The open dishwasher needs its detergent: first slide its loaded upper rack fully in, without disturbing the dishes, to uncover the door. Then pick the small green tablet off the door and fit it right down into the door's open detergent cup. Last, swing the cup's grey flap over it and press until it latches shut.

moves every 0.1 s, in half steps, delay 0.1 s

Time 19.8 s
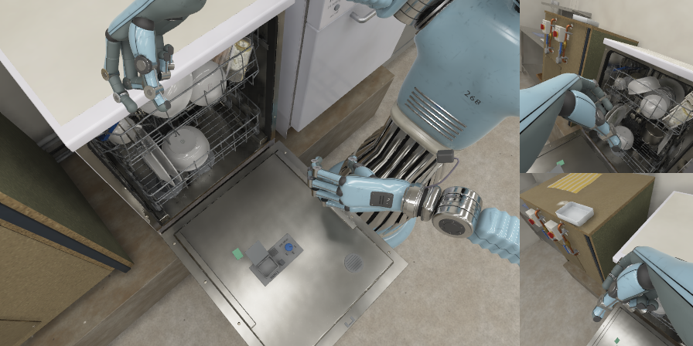C567 R458602320514567427415545526020t517557628i516617627m506569580r490562568l479561560e512605392 L539673330489556582599500513058t516448628i525374627m506373627r489373622l473370606e649645263

Rl500500502
R500500500i500501500r500501501l501500501
R499508494502498500500
R498522484504494501500t499499500
R494542470506488503500
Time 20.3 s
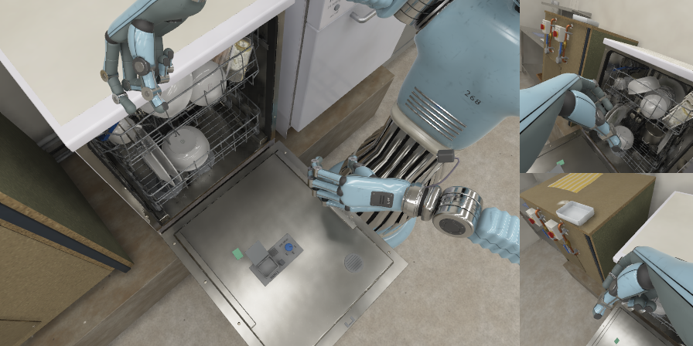C567 R458604318515568428414545525018t517560627i516619627m506570581r491563572l480561563e511606392 L539673330489556582599500513058t516448628i525374627m506373627r489373622l473370606e649645263

R491564459507482505500
R490584451509476509500e482558482
R491600445511472509500e485576476
R494620438511470509500e487588473
R498638436511466511500e490598481 L500500500
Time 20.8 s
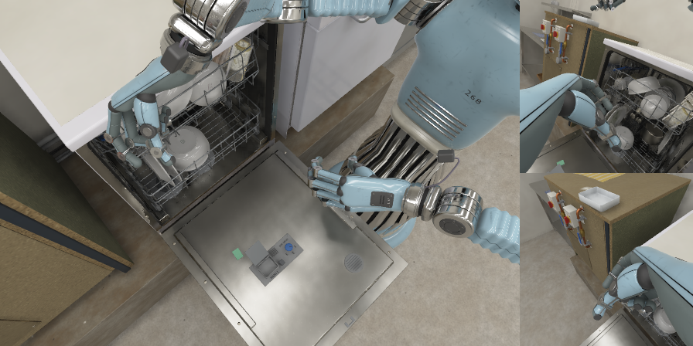C567 R456629305525576440407537508019t517559627i516619627m506570581r491563572l480561563e508623386 L539673330489556582599500513058t516448628i525374627m506373627r489373622l473370606e649645263

R502650439509462511500e494610485 Le498490500
R509660446507462511500e502624488
R517668456503462512500e510634499
R522672465501464512500e519638508
R526670479500466512500e530638514
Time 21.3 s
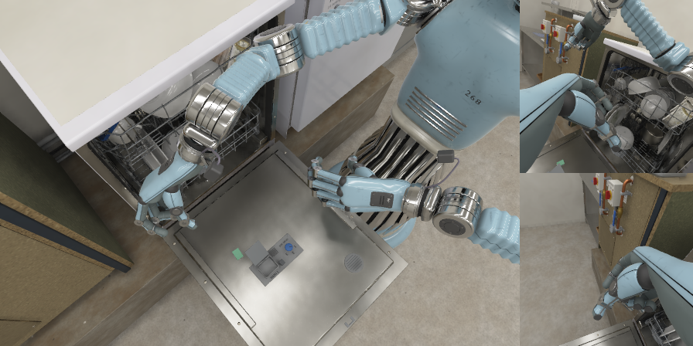C567 R460674291536583457407527476019t517559627i516619627m506570581r491563572l480561563e510656384 L539673330489556582599500513058t516448628i525374627m506373627r489373622l473370606e648644263

R529666492498470512500e541636523
R529658508496474513500e552630532
R529648523496480515500e563624536
R527638537496486517500e570614542
R526628547498490516500e574600543
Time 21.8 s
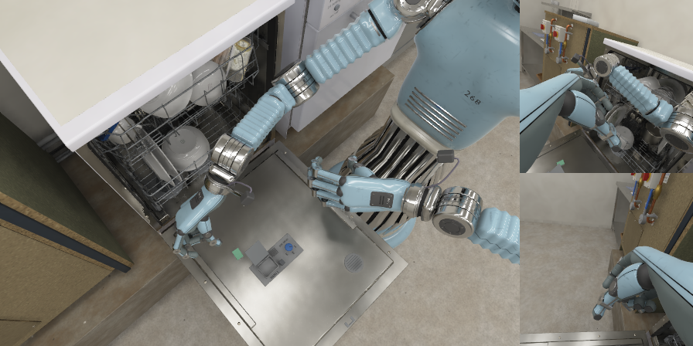C567 R467716295533587463412514454019t517559627i516619627m506570581r491563572l480561563e524690392 L539673330489556582599500513058t516448628i525374627m506373627r489373622l473370606e648644263

R523616556500494516500e576584543
R522604560500496514500e574572541
R518590562502500514500e569558536
R515576559503502512500e562546531
R513560553505502509500e552534526
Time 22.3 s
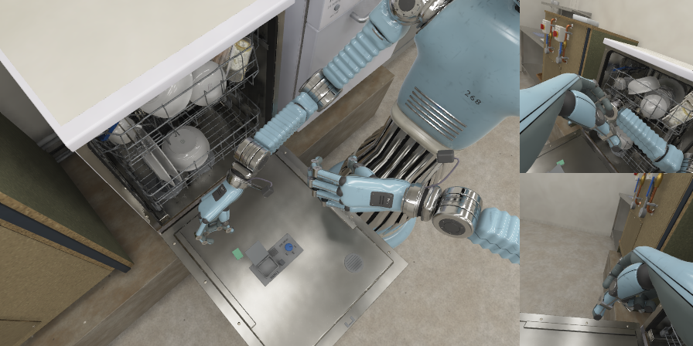C567 R472743311522591464412503452019t517559627i516619627m506570581r491563572l480561563e544709403 L539673330489556582599500513058t516448628i525374627m506373627r489373622l473370606e648644263

R511548543505502507500e541524519
R508532531505500505500e530516514
R504516518502500504500
hold
hold
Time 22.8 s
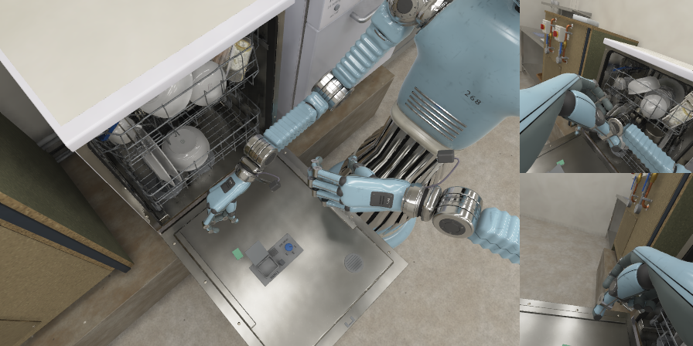C567 R473751318518593467412500453019t517559627i516619627m506570581r491563572l480561563e550713407 L539673330489556582599500513058t516448628i525374627m506373627r489373622l473370606e648644263

hold
R500504500 L500504500
R500514500e502514498 L500512500e500528500
R502526500e502530498 L500526500e500552500
R502538500e502542500 L500538500e500564498
R500546500e502546498 L500544500500500500500e500570498
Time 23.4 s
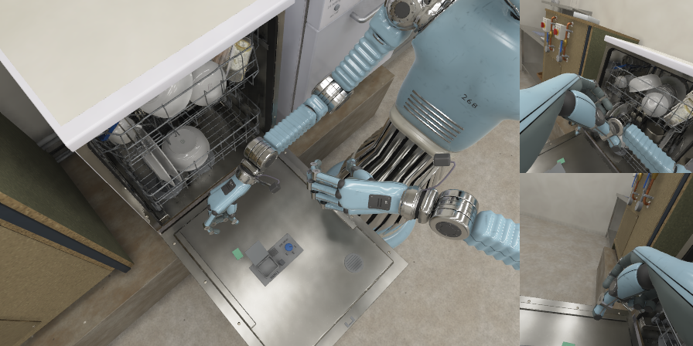C567 R473757318518593467412500453019t517559627i516619627m506570581r491563572l480561563e551718406 L539679330489557582599500513058t516448628i525374627m506373627r489373622l473370606e649653263

R500556502e502548498 L500554502e500576500
R500550502e502546500 L500550500e498568498
R500542500e500544500 L500542500e498558496
R502538500500500500500e500544498 L500538500e498554496
R502540500e500544498 L500540500e498556496
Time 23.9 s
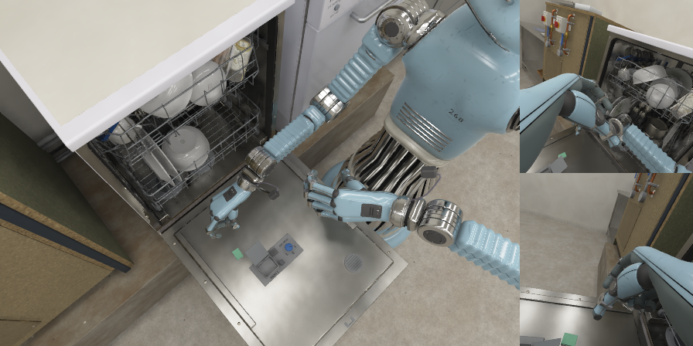C567 R473770319518593467412500453019t517559627i516619627m506570581r491563572l480561563e551731406 L539692330489556582599500514058t516448628i525374627m506373627r489373622l473370606e648671263

R500542500e500544498 L500542502e498556496
R500542500e498544498 L500542502e496556497
R500540500e498544500 L500540500e496556497
R500538500e498544500 L500538500e496554497
R500536502e500544500 L500536502e495552495
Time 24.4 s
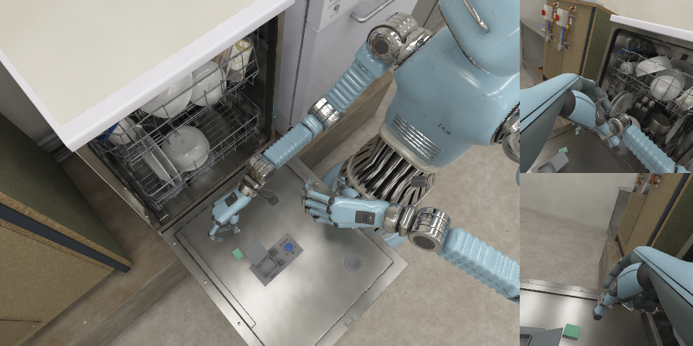C567 R474782318518593467412500453019t517559627i516619627m506570581r491563572l480561563e551743406 L538703330489556582599500514058t516448628i525374627m506373627r489373622l473370606e647687262

R500536502e500544498 L500538502e496552497
R500538500e500544498 L502538500e496554497
R500538500e498544498 L502538500e496558497
R500532500e498544500 L500534502e494558497
R500520500e498542500 L500522502e491550495
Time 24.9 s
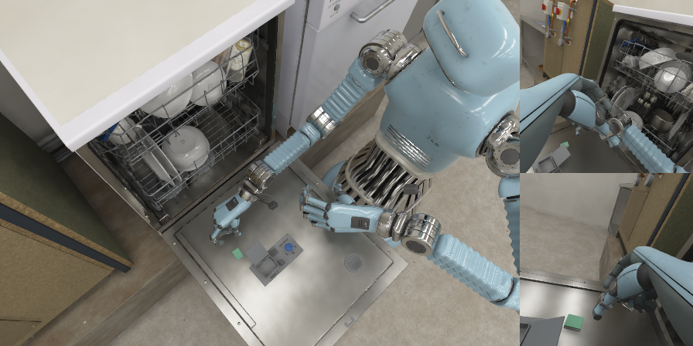C567 R473792319518593467412500453019t517559627i516619627m506570581r491563572l480561563e551755406 L539714330489557582599500514058t516448628i525374627m506373627r489373622l473370606e646702261

Re498526498 L502510502e496534499
hold
R500498500
hold
hold
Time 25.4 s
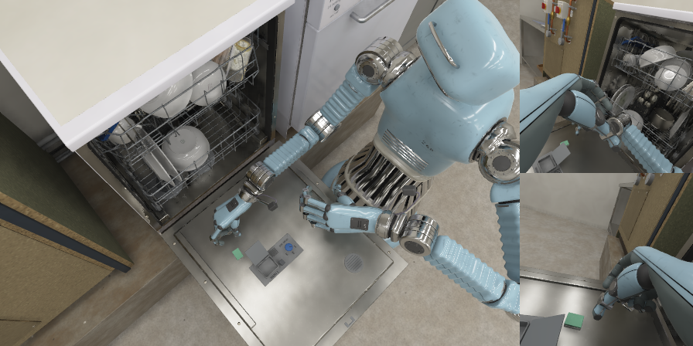C567 R473792319518593467412500453019t517559627i516619627m506570581r491563572l480561563e551758406 L539715330489556582599500514058t516448628i525374627m506373627r489373622l473370606e646706261

R502504500
R503520494500496500500
R507540489500492500500
R508550485500490500500
R510554483500490500500
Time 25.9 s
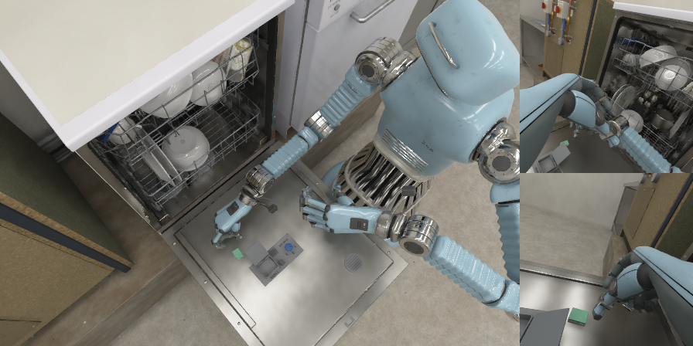C567 R475800316520593468414500448019t517559627i516619627m506570581r491563572l480561563e550758406 L539715330489556582599500514058t516448628i525374627m506373627r489373622l473370606e646706261

R510554483498490500500
R508552485498490502500
R508546487500492502500
R509538489
R509530489
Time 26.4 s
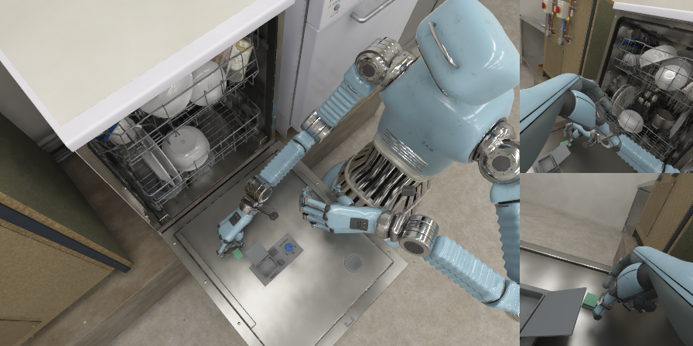C567 R477813312521593470419500442019t517559627i516619627m506570581r491563572l480561563e547757404 L539715330489556582599500514058t516448628i525374627m506373627r489373622l473370606e646706261

R507524491
R503514496
R502506500
hold
hold
Rt499505499i500495500
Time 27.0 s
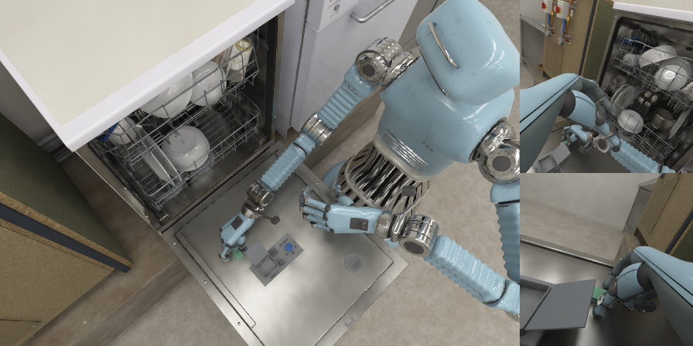C567 R478817311521593469419499442020t517559627i516619627m506570581r491563572l480561563e547757402 L539715330489556582599500513058t516448628i525374627m506373627r489373622l473370606e646706261

hold
Rt499505499i500495500
Rt499505499i500495500
Rt499505499i500495500
Rt499505501i500495500
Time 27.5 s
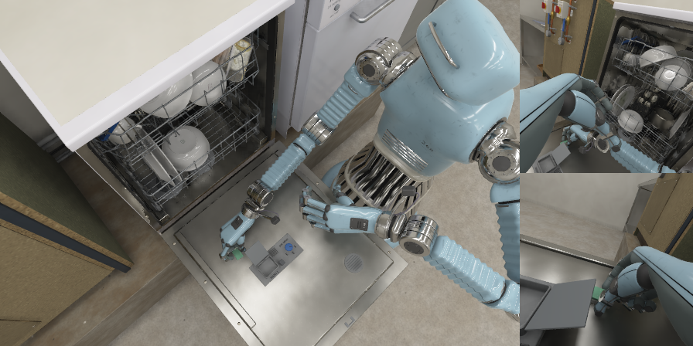C567 R478817311521593469418499442009t517566626i516612627m506570581r491563572l480561563e547757402 L539715330489556582599500513058t516448628i525374627m506373627r489373622l473370606e646706261

Rt500505500i500495500
Rt500505499i500495500
Rt499504501i500499500
Rt499504500i500496500m501499498r500500498l500500498
Rt499506499i501493499m501499496r500499496l501500496
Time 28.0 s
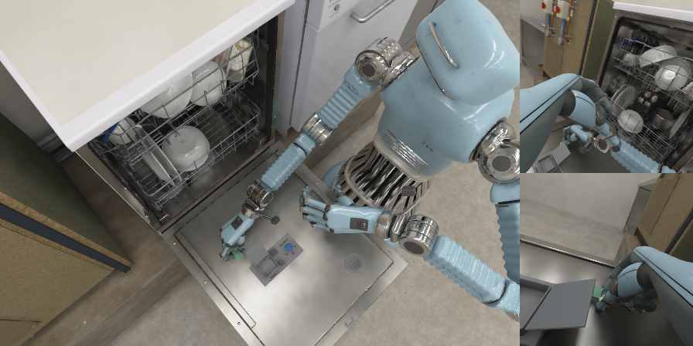C567 R478816311521593469418499442002t517571628i516610627m506569582r491563571l479561563e547757402 L539715330489556582599500513058t516448628i525374627m506373627r489373622l473370606e646706261

Rt499505498i501490498m501499496
Rt498504499i501493499r500500496l501500496
Rt498502500i501496499r500500496l501500497
Rm501499496l501500497
Rm501499496r499500496l500500497
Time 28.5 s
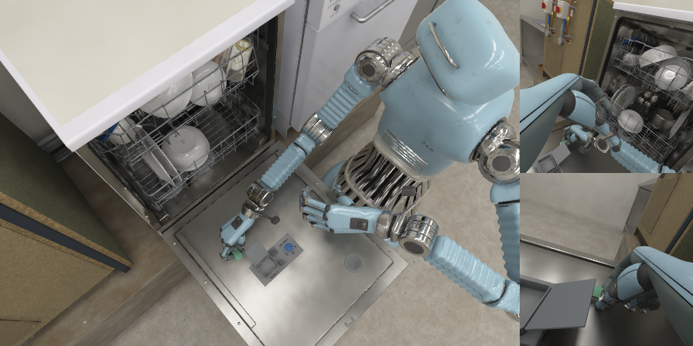C567 R478817311521593469418500442000t518571628i516609627m507566582r491562565l480561557e547757402 L539715330489556582599500513058t516448628i525374627m506373627r489373622l473370606e646706261

Rm501499496l500500497
R498488502
R493470509m501499496r499502498l501500498
R490452515
R488444518
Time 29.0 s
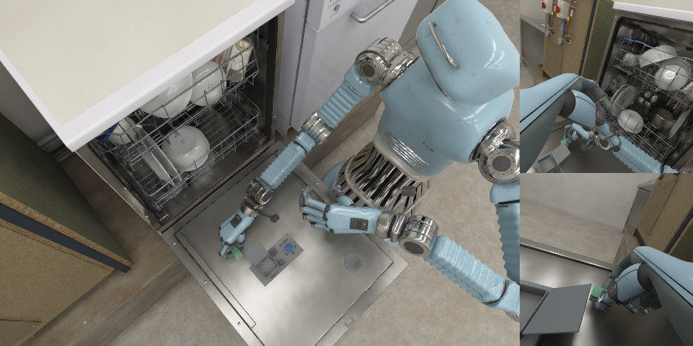C567 R477811313521593470418500442000t518570628i516609627m507565582r490563561l479562553e547757404 L539715330489556582599500513058t516448628i525374627m506373627r489373622l473370606e646706261

R494436513500498504500m501499495r500502499
R505426507501496508500t498504499i501495500r500502498l500500499
R533440490502494516500t498505499i501494500l500501498
R568470465501490522500t498506499i501493500r499501498e547516502
R594494448501490526500t498507499i501493499e549514502
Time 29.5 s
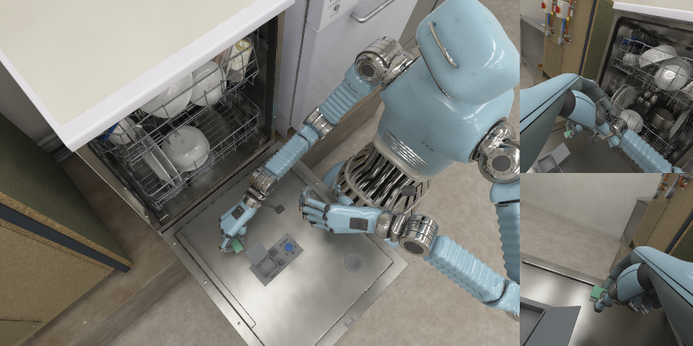C567 R483796312512595471422491438000t518571628i517609627m507565582r490565559l478563552e552759408 L539715330489556582599500513058t516448628i525374627m506373627r489373622l473370606e646706261

R600498443501490526500i501492498r499500498e542510501
R592510448501490524500l501500499e536508498
R573532459502490520500e528506495
R549544472502492514500t498507498e515504494
R523544489501496508500e507502495
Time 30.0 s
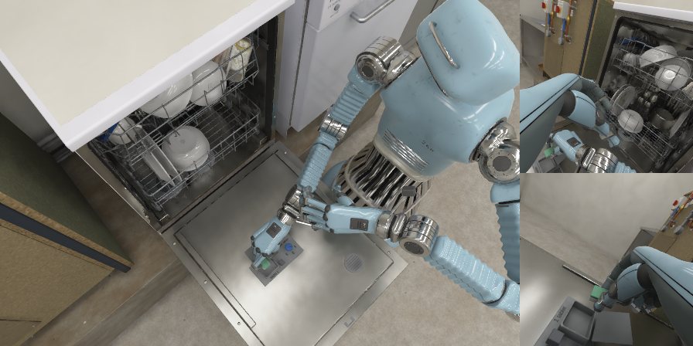C567 R503802299494596473430477432000t518571629i517608627m507565581r490564558l478563551e562761407 L539715330489556582599500514058t516448628i525374627m506373627r489373622l473370606e646706261

R508532499t498506498i501494499e504500498
R502514500t497503499i500496500m501499495
R500504500t497502499i500497500r500500501l501500501
Rr500500502l501499501
Rl501499502
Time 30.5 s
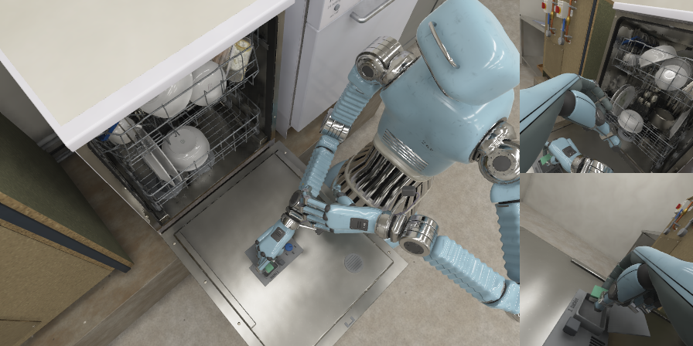C567 R504806299493596473431476432000t518571628i516609627m506563581r490564559l478562552e562761406 L539715330489556582599500513058t516448628i525374627m506373627r489373622l473370606e646706261

hold
hold
R498498502
hold
hold
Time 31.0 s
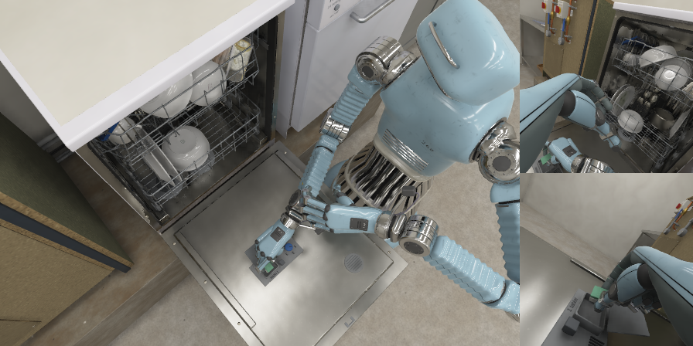C567 R504806299493596473431476432000t517570628i516609627m506563581r490564560l479562553e562761407 L539715330489556582599500513058t516448628i525374627m506373627r489373622l473370606e646706261

hold
R500510500500502500500
R502522500498504500500
R502524500
R502522500i501496499r500500501
R500518502
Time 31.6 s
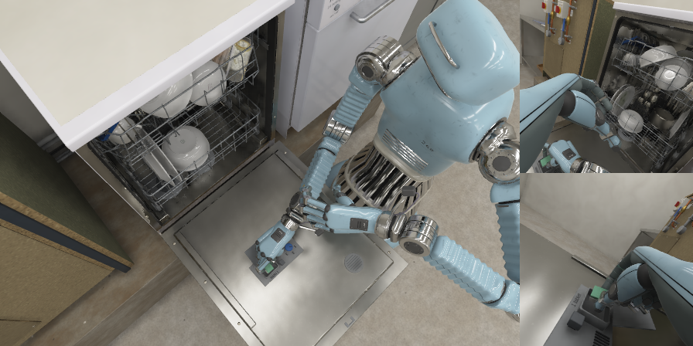C567 R504810299493596473430476433000t517570628i516609627m506563581r490564560l479562553e565762404 L539715330489556582599500514058t516448628i525374627m506373627r489373622l473370606e646706261

R502516500
R502510500i500497500
hold
hold
hold
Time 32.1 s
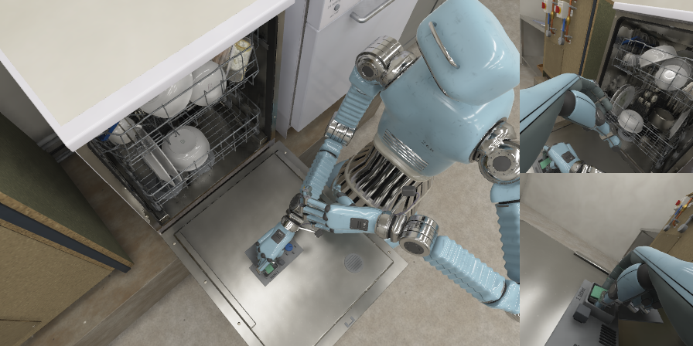C567 R505813299493596473430475433000t517570628i516609627m506564581r490564560l479562553e566762403 L539715330489556582599500514058t516448628i525374627m506373627r489373622l473370606e646706261

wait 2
R498502502
hold
Rt498504499i501496499
Ri501495499r500500499l501500499
Ri501496499m501499497l500500499
Rt499501500i500499500m500500499
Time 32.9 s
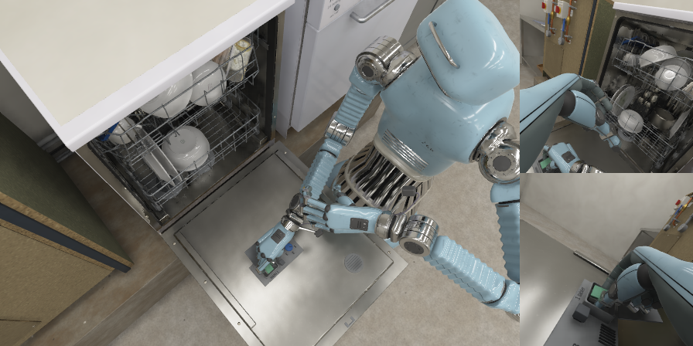C567 R504813299493596473430476433000t517570628i517609627m506564581r490564560l479562553e566762403 L539715330489556582599500514058t516448628i525374627m506373627r489373622l473370606e646706261

R500500500t500499498i500501500m500499500r500500501l500500501
Rt501500498i500504500m500500499r500500501
Rt500499498i500503500m500500499
Rt500498499
Rt499499498
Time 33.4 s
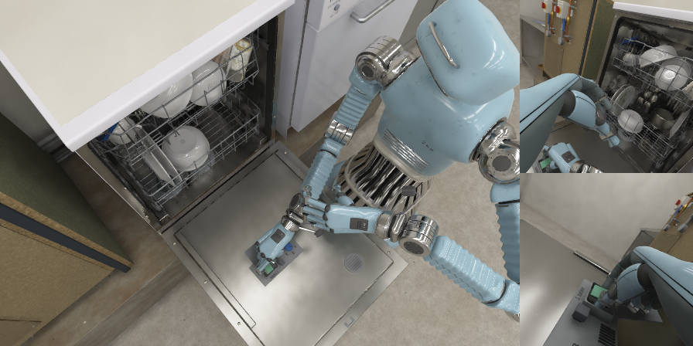C567 R504813299492596473430476433003t518569627i517611627m506565581r490564561l478562554e566762403 L539715330489556582599500513058t516448628i525374627m506373627r489373622l473370606e646706261

Rt499498499
Rt498497499i499503501
hold
Ri499504501
R500500502
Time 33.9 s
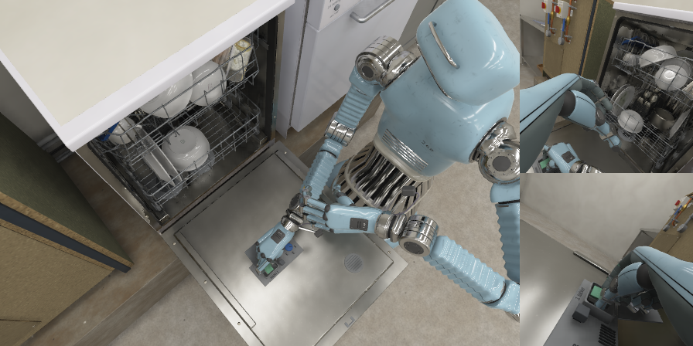C567 R504813299492596473430475433003t518568626i516610627m506564581r490564561l478562554e566762403 L539715330489556582599500513058t516448628i525374627m506373627r489373622l473370606e646706261

Rt499496500i500505501
R500500502502500500500
R500496502
R500478502t498495500i499506501
R496460502503500496500
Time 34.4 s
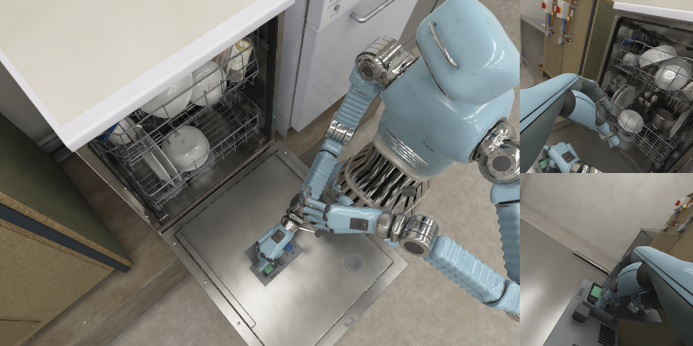C567 R504812299492596473430476433005t518568626i517613628m506564581r490564561l478562554e566762404 L539715330489556582599500514058t516448628i525374627m506373627r489373622l473370606e646706261

R489452507509502489500i500499500e444492523
R483454512514502482500i500497499m500501500r500500502l500500502
R476458521517502478500t499499500i500496499m501503500r500499506
R469460528517502478500t499500500r500500505l501498505
R453470546510502483500m501503500r500501505l502499505
